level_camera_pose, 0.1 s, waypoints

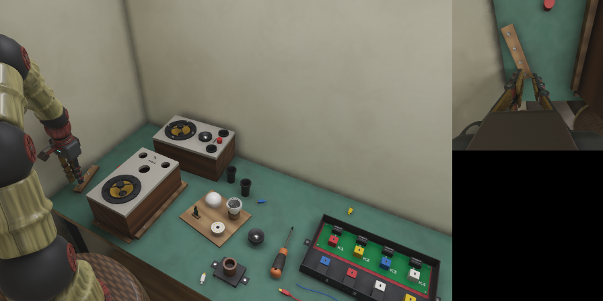R -553 886 884, -3 100 1, 87 3 -50, 20. Base. Camera 954, 0 65 76, 100 0 0
R362722471497600501587503450020 B500500500

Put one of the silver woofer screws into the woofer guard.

R362722471497600501587504450020
